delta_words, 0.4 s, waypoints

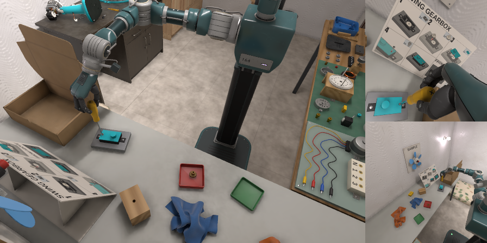R -309 643 603, 3 100 1, -59 2 -81, 22, tips 15 26 124, 23 63 125, 6 64 125, -10 43 56, -22 42 51. Base. Camera 1645, 4 76 65, 100 -5 0

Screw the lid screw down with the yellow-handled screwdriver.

R right 1 down 2 away 1 cw 1 close 15t502520494i499490497m500490496r500500500l501499501 B500500500
